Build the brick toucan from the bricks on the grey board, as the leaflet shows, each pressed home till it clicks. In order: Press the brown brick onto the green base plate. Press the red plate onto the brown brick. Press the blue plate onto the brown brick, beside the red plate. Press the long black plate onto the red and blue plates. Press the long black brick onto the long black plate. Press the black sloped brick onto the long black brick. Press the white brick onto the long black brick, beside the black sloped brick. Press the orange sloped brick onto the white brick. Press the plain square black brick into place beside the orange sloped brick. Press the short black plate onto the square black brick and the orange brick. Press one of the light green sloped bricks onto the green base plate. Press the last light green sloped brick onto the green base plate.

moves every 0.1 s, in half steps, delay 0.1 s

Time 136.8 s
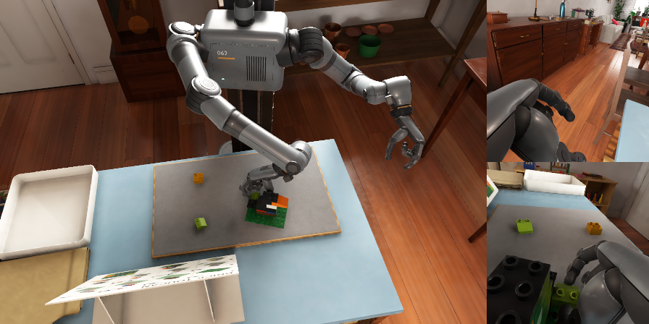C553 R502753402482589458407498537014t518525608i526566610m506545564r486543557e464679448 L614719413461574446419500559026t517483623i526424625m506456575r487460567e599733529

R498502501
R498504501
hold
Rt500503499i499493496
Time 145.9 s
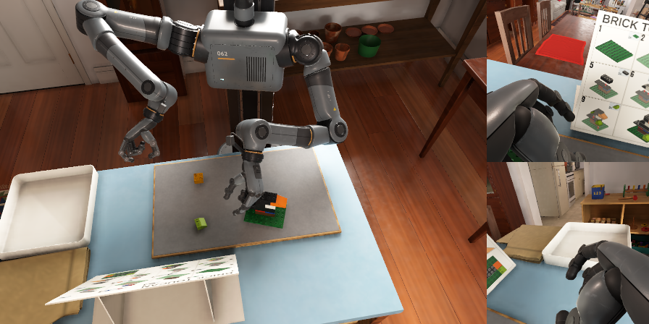C553 R413719418513574434402500480026t518517608i527575609m506544575r487540566e374651511 L484725380438572468445490583026t517483623i526424625m506456575r487460567e569732456

L415556515501506502500e454510497
L423548514501506502500
L434540511501506502500
L452530507
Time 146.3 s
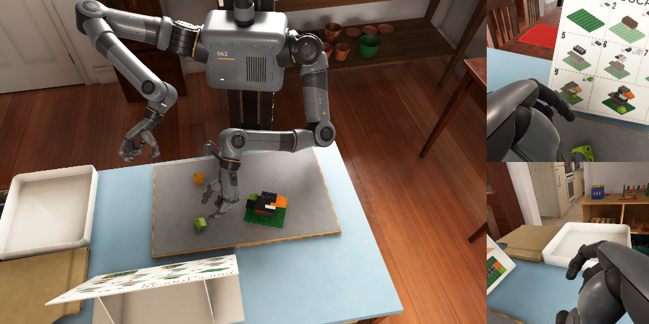C553 R413719418513574434402500480026t518517608i527575609m506544575r487540566e374651511 L465737383436571471449489585026t517483623i526424625m506456575r487460567e559734455

L473518504501502502500
R501500502 L488510503
hold
hold
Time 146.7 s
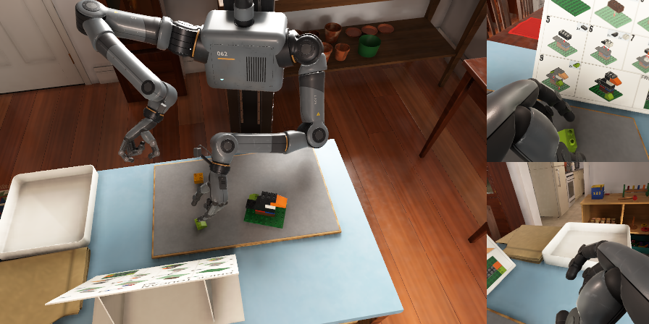C553 R413719418513574434402500480026t518517608i527575609m506544575r487540566e374651511 L458742385435571473451488586026t517483623i526424625m506456575r487460567e554735456

hold
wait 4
L502508495
L504518489
L506530484
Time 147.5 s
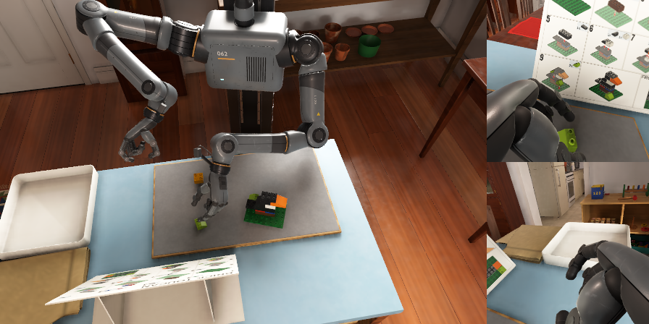C553 R413719418513574434402500480026t518517608i527575609m506544575r487540566e374651511 L458742384435571473451488586026t517483623i526424625m506456575r487460567e554735456

L506534484500498500500t500498500i500503500e505500502
L504534489t500495500i499505500
L502528495
L500520500t500496500i499505500
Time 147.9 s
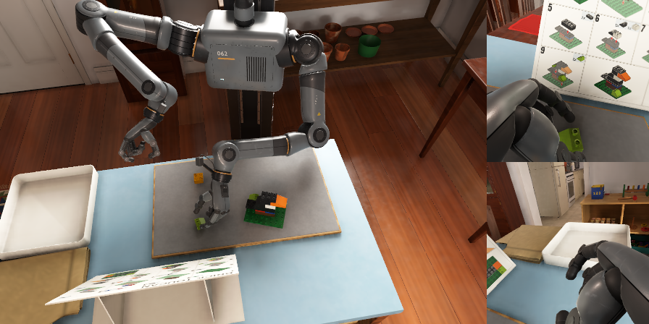C553 R413719418513574434402500480026t518517608i527575609m506544575r487540566e374651511 L459749381435571472450488586023t517481623i526427625m506456575r487460567e555735456

L500510500t500497500i499505500
Lt500497500i499505500
Lt500496500i499505500
Lt501498499i500503499
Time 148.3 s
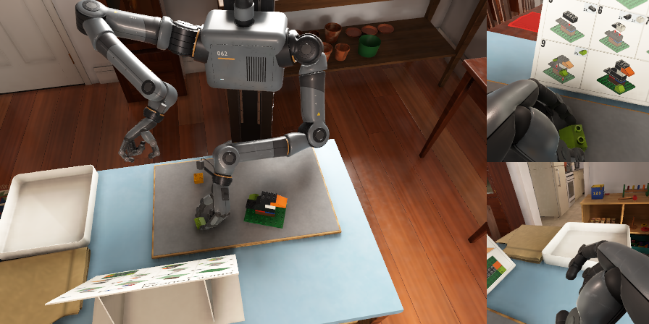C553 R413719418513574434402500480026t518517608i527575609m506544575r487540566e374651511 L459752381435571472450488586017t517477623i525432625m506456575r487460567e555736457

Lt501491498i499509497m500500498r500500498
Lt502484496i499515495m500500497r500500497
Lt502482496i499517495
Lm500500497r500500497
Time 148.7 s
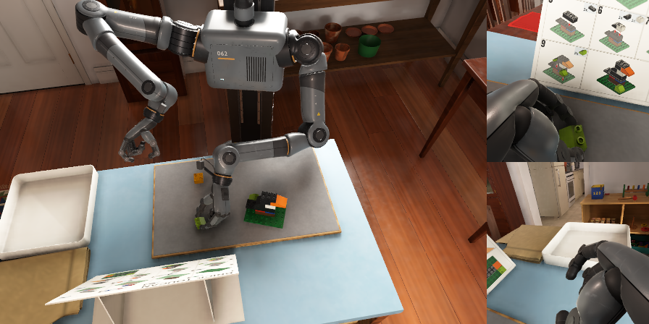C553 R413719418513574434402500480026t518517608i527575609m506544575r487540566e374651511 L459752381435571472450488586014t516476623i525434624m506456573r487460565e555736457

Lm500500497r500500497
Lt503483496i499517494m500500497
L500494500m500500497r500500497
L504484500
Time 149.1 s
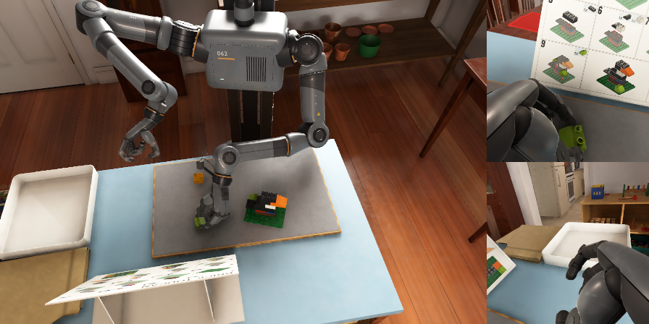C553 R413719418513574434402500480026t518517608i527575609m506544575r487540566e374651511 L459752381435571472450488586014t516476623i525434625m506456570r487460561e555736457

L514468498500504500500m500500497r500499497
L527454496500506500500
L544440495500510500500m500500497r500499498e541482490
L558430493500512500500e557476489
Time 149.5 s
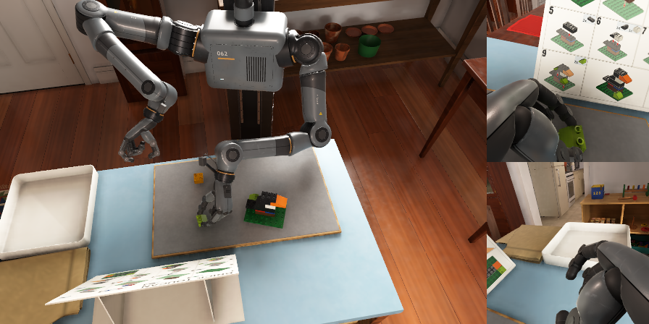C553 R413719418513574434402500480026t518517608i527575609m506544575r487540566e374651511 L462746380434571474452488587014t515476623i525435624m506456566r487459558e558735456

L570428489500514500500e562474491
L576430489500516500500t504482496m500499498r500499499
L584442490502518499500
L589456487502520499500
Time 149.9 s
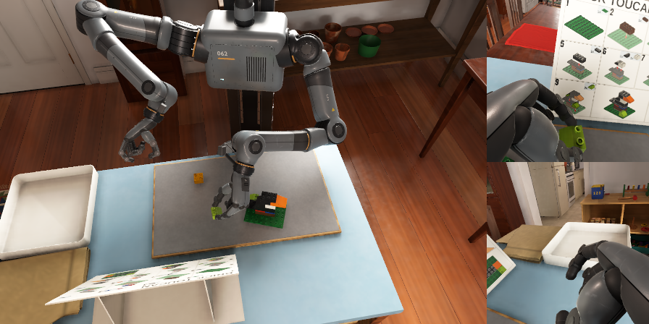C553 R413719418513574434402500480026t518517608i527575609m506544575r487540566e374651511 L476731379432570481462488592014t515476623i525435624m506456564r487458557e571730455

L595474487500520500500
L602488486500520500500e579474532
L605496484500522500500e579468536
L603502485502522499500
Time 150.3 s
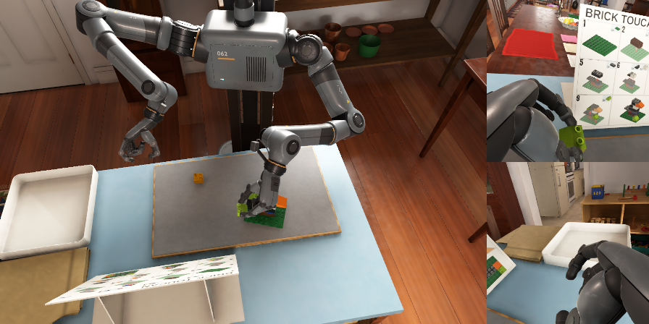C553 R413719418513574434402500480026t518517608i527575609m506544575r487540566e374651511 L497725376430571491475488596014t515476623i525435625m506455563r486458557e587725460

L602514483502522499500
L596526484501522502500
L593540486501520502500
L586552486502518499500
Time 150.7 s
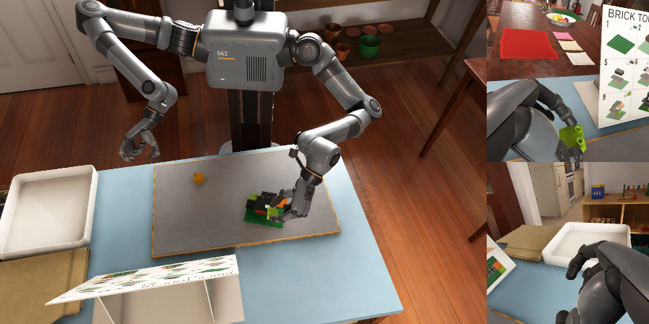C553 R413719418513574434402500480026t518517608i527575609m506544575r487540566e374651511 L519727373429570503492487599014t515476623i525435625m506455563r486458557e600719467

L573556490501516497500
L556554496500514500500t505482496
L525546506500510500500
L498534514500508500500
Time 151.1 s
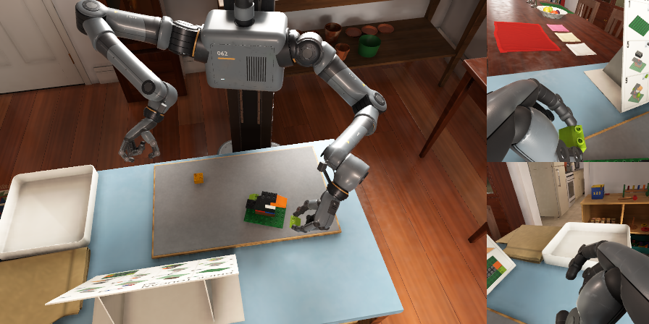C553 R413719418513574434402500480026t518517608i527575609m506544575r487540566e374651511 L535739371430570512504486599014t515476623i525435625m506455563r486458557e604718472

L476524520
L466514522
L469508519
L479506512
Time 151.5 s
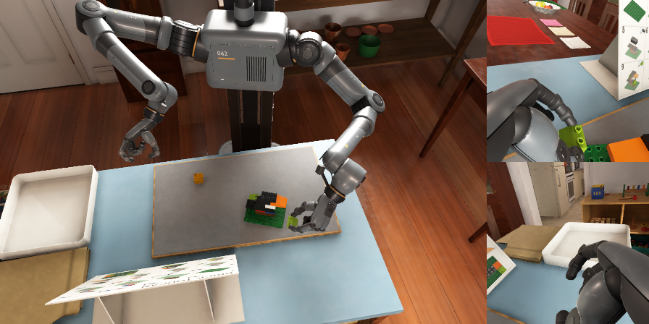C553 R413719418513574434402500480026t518517608i527575609m506544575r487540566e374651511 L531744375430570515507487599014t516476623i525435625m506455563r486458557e603721474

L491504504
L496500502
hold
hold
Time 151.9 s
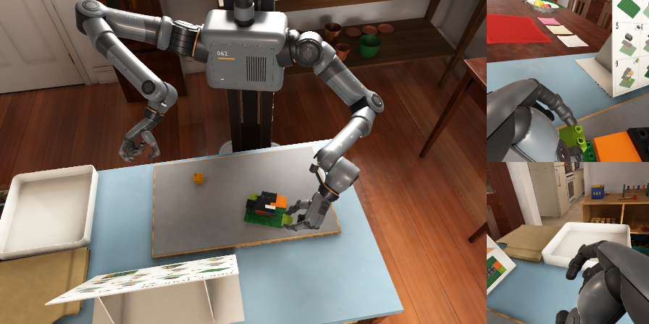C553 R413719418513574434402500480026t518517608i527575609m506544575r487540566e374651511 L529745377430570515507486599014t516476623i525435625m506455563r486458557e603722475

L485506507501500497500
L472512511503500496500
L470518512505500497500
L477518508504500498500
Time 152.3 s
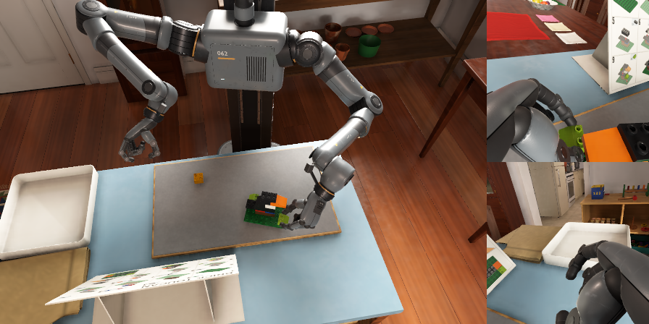C553 R413719418513574434402500480026t518517608i527575609m506544575r487540566e374651511 L525747378431571516507485599014t516476623i525435625m506455563r486458557e602722474

L487512506
L495506503
hold
L498502501
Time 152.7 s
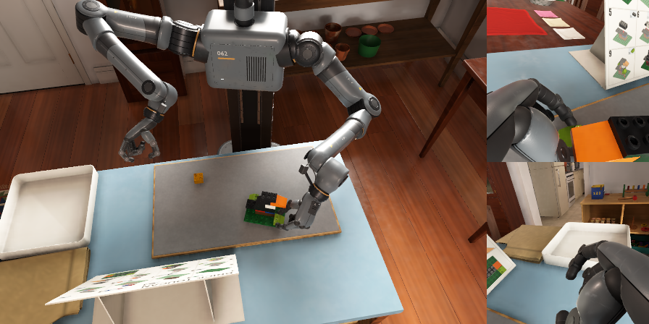C553 R413719418513574434402500480026t518517608i527575609m506544575r487540566e374651511 L522749379432571517507484598014t516476623i525435625m506455563r486458557e601723474

L500502500
L499504498
hold
hold
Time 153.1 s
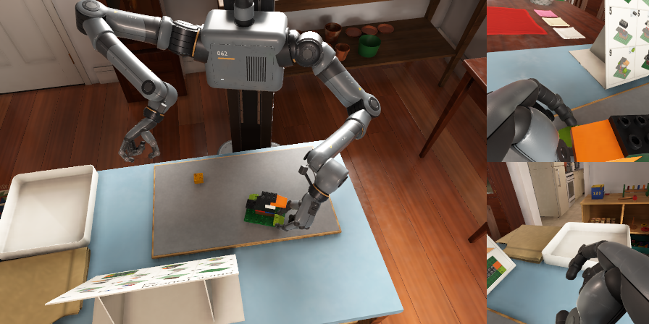C553 R413719418513574434402500480026t518517608i527575609m506544575r487540566e374651511 L522750379432571517507484598014t516476623i525435624m506455563r486458557e601724474

L500502500
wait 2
L500504500t505473491i498525490m500500501
L500506500t506466487i498531486
L500510500t506465486i497532485
L500514500t506464486i497533484
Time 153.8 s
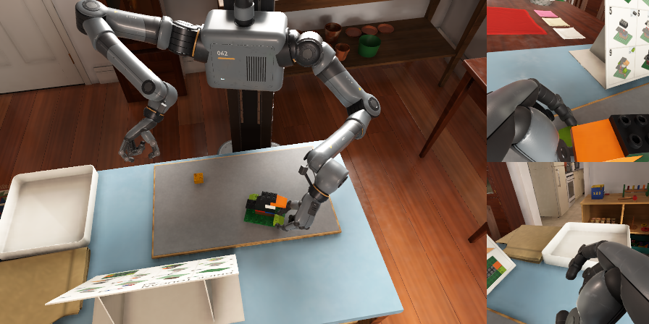C553 R413719418513574434402500480026t518517608i527575609m506544575r487540566e374651511 L522750379432571517507484598014t517475623i525435624m506455564r486458557e601724474

L500516500
L499518498
L501518497
hold
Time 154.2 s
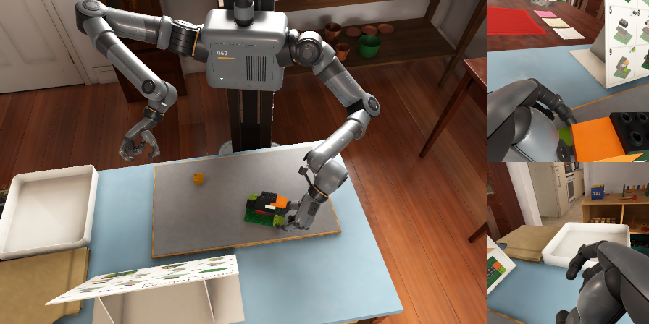C553 R413719419513574434402500480026t518517608i527575609m506544575r487540566e374651511 L522751379432571516507484599013t516475623i525435624m506455564r486458557e600724474

L500514500
hold
Lt505472491i498526490
L500506500t501490498i499509498
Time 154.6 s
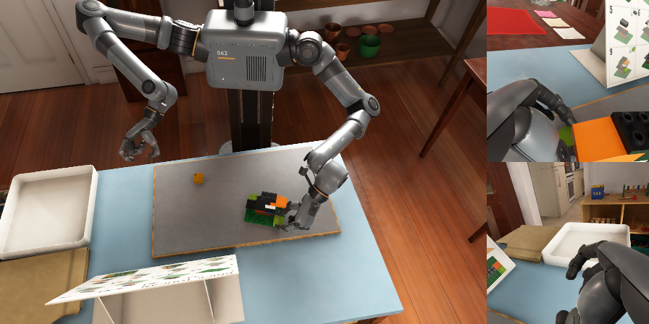C553 R413719419513574434402500480026t518517608i527575609m506544575r487540566e374651511 L522751379431571516507485599013t516475623i525435624m506455564r486458557e600724474

L500500500t500501500i500499500
Lt500502500
Lt500502500i500499500
L498500501t500501500i500498500
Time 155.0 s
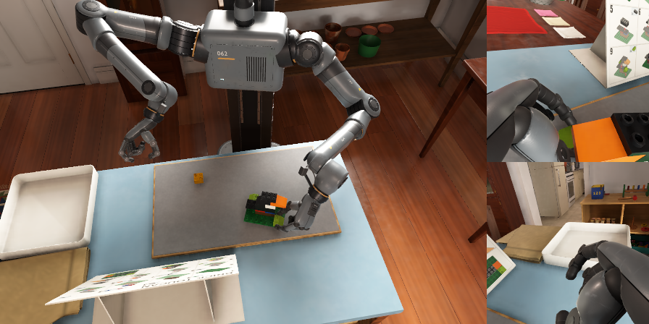C553 R413719418513574434402500480026t518517608i527575609m506544575r487540566e374651511 L522751379432571517507484598018t516478624i525433625m506455564r486458557e601724474

Lt501505500i501494500m500500502r500501502
Lt501506500i501490500m500501505r500501505
Lt501504500i501493500m500500506r500501505
Li500497500m500500506r500501506
L505492497m500500506r500501505
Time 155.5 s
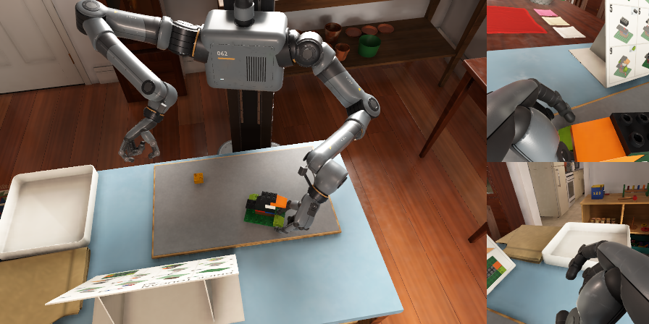C553 R413719418513574434402500480026t518517608i527575609m506544575r487540566e374651511 L522751379432571517507484598026t517483624i526424625m506456568r487459561e600724474

L515482493r500501504
L519474489
L523468487m500500501r500500501
L522472490500504500500r500500501
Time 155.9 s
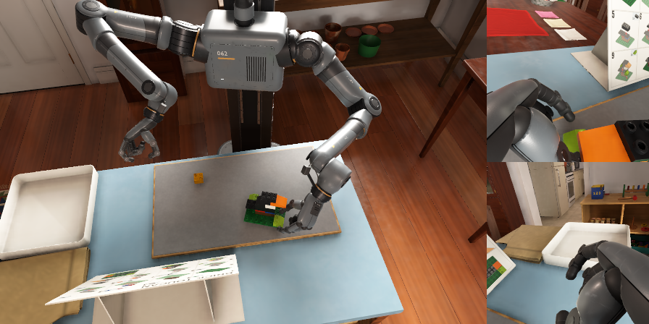C553 R413719418513574434402500480026t518517608i527575609m506544575r487540566e374651511 L524748378432571517507484598027t517483624i526424625m506456574r487460566e601723474

L516478497502512499500
L505486506500522500500
L498494514499530498500
L493500519499536498500
